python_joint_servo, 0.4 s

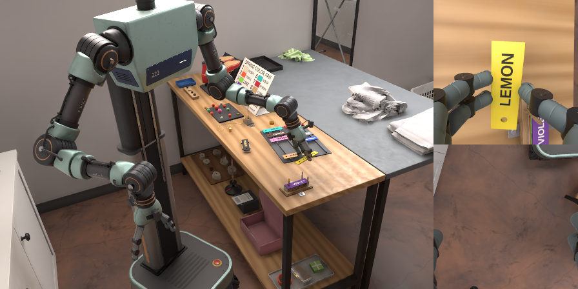R joints -15 39 112 38 -92 -76, 346 -385 146, 0 0 -100, 0 100 0, 126, tips 0 -75 146, 12 74 147, -12 74 147. L joints -2 15 92 9 -69 149, 491 352 86, 37 10 -93, 79 -55 25, 25, tips 0 21 145, 12 -21 147, -12 -20 146. Torso joints 892. Base. Camera 1056 -906 976, -55 66 -51, 79 60 -7
right.servo_j([-0.264, 0.686, 1.949, 0.658, -1.605, -1.335])
right.gripper.move(0.126)
right.move_thumb(0.000, -0.075, 0.146)
right.move_index(0.012, 0.074, 0.147)
right.move_middle(-0.012, 0.074, 0.147)
left.servo_j([-0.034, 0.270, 1.608, 0.155, -1.199, 2.603])
left.gripper.move(0.025)
left.move_thumb(0.000, 0.021, 0.145)
left.move_index(0.012, -0.021, 0.147)
left.move_middle(-0.012, -0.020, 0.146)
torso.move(0.892)
base.move(0.000, 0.000, 0.000)

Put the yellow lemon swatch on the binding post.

right.servo_j([-0.265, 0.687, 1.950, 0.659, -1.604, -1.334])
left.servo_j([0.182, 0.040, 1.459, 0.028, -1.505, 2.619])
left.gripper.move(0.010)
left.move_thumb(0.000, 0.007, 0.140)
left.move_index(0.012, -0.008, 0.143)
left.move_middle(-0.012, -0.008, 0.143)
